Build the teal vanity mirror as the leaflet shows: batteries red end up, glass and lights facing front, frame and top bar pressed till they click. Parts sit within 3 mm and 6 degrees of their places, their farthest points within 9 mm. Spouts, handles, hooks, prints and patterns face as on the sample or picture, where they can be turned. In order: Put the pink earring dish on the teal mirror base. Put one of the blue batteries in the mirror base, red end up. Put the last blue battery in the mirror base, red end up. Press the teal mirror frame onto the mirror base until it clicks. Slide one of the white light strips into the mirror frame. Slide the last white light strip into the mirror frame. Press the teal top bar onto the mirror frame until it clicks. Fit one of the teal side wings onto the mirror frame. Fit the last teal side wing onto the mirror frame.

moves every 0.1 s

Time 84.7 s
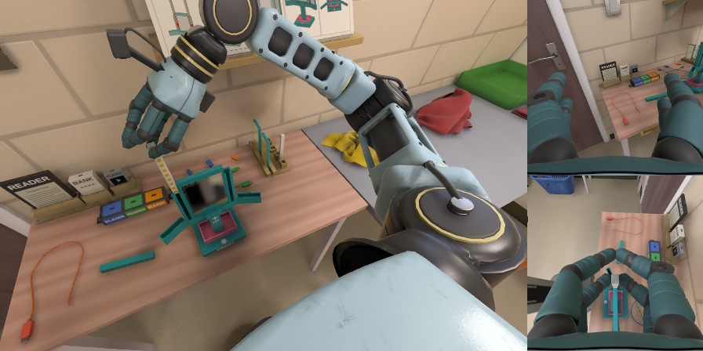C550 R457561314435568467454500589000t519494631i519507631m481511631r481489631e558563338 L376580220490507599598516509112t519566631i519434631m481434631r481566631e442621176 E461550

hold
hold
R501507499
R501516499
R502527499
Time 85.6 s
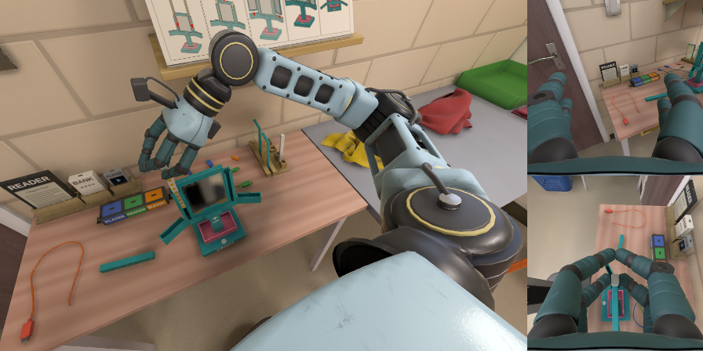C550 R457575315435568467455500589000t519494630i519507630m481511631r481489631e563568337 L376580220490507599598516509112t519566631i519434631m481434631r481566631e442621176 E461550

R502537499
R501529499
R501521499e506503498
Rt500498500i500501500m500498499r500502499
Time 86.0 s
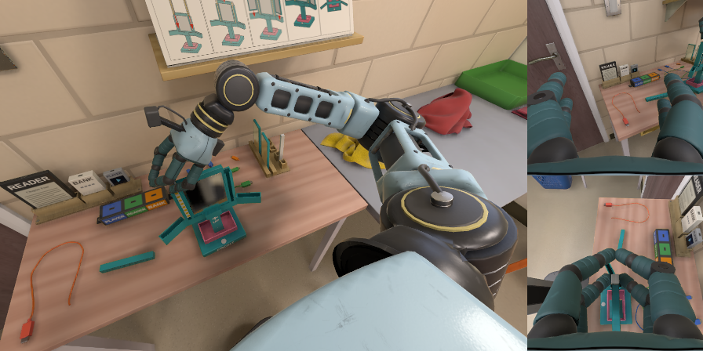C550 R457585314435568467455500589000t519494630i519507630m481511631r481489631e566571335 L376580220490507599598516509112t519566631i519434631m481434631r481566631e442621176 E461550

Rt500491501i500508501m500504500r500496500
Rt500487501i500512501m500508500r500492500
Rm500508500r500492500
hold
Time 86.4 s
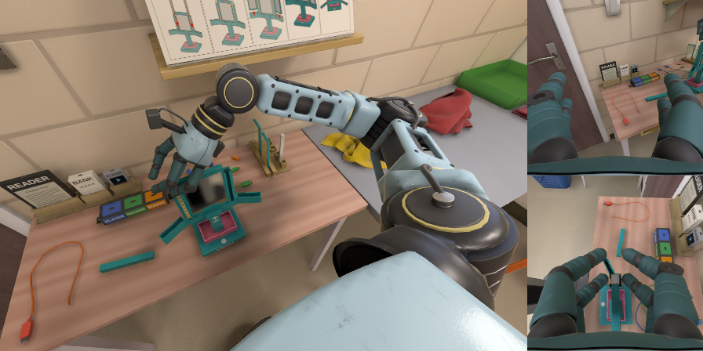C550 R457586314435568467455500589017t519483631i519516631m481517631r481483631e566570335 L376580220490507599598516509112t519566631i519434631m481434631r481566631e442621175 E461550

Rr500497500
hold
hold
hold
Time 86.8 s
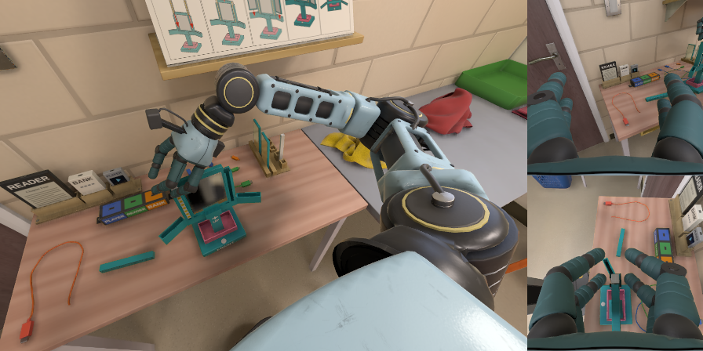C550 R457586314435568467455500589022t519481631i519519631m481520631r481480631e566570335 L376580220490507599598516509112t519566631i519434631m481434631r481566631e442621176 E461550

R504494501
R507489502501501500500
R511483506501503500500
R514481509501507500500t500498500i500502500m500501500r500499500
